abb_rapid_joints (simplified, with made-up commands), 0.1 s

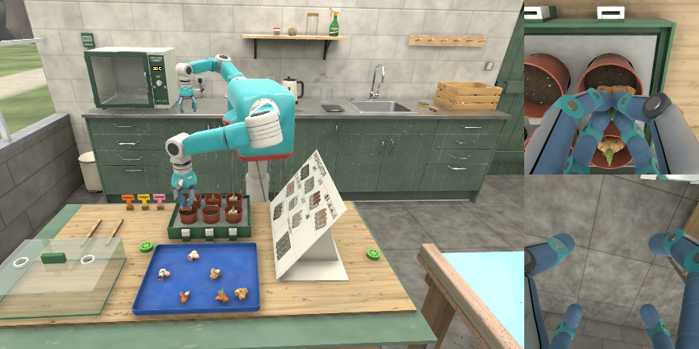R joints 72 101 -62 128 107 -87 -6, 327 -394 246, 0 -1 -100, 64 76 0, 80, tips 0 -46 123, 46 0 123, 0 47 123, -47 0 123. L joints 54 97 -65 120 -87 73 72, 351 440 126, 0 0 -100, 82 58 0, 4, tips 0 9 123, 8 0 123, 0 -9 124, -10 0 123. Torso joints 538. Base. Camera 307 1380 692, -21 -87 -45, -97 22 2
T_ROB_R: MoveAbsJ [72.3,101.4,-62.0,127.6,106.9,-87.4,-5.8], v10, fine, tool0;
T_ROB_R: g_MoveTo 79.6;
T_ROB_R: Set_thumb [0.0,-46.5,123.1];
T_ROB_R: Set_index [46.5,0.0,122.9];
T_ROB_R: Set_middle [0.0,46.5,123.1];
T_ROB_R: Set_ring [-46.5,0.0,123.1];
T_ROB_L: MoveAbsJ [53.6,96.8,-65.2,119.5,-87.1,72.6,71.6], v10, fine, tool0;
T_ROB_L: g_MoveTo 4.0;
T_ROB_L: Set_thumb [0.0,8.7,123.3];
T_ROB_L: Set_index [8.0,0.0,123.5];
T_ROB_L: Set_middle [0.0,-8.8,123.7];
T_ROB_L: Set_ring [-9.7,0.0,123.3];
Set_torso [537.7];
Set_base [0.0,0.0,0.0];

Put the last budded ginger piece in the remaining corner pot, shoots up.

T_ROB_R: g_MoveTo 79.5;
T_ROB_R: Set_thumb [0.0,-47.0,123.0];
T_ROB_R: Set_index [46.8,0.0,122.9];
T_ROB_R: Set_middle [0.0,46.2,123.1];
T_ROB_R: Set_ring [-46.3,0.0,123.0];
T_ROB_L: MoveAbsJ [53.6,96.9,-65.2,119.6,-87.1,72.6,71.6], v10, fine, tool0;
T_ROB_L: g_MoveTo 0.0;
T_ROB_L: Set_thumb [0.0,4.5,121.3];
T_ROB_L: Set_index [1.8,0.0,120.4];
T_ROB_L: Set_middle [0.0,-2.4,120.5];
T_ROB_L: Set_ring [-4.4,0.0,121.1];
Set_base [0.1,0.0,0.0];
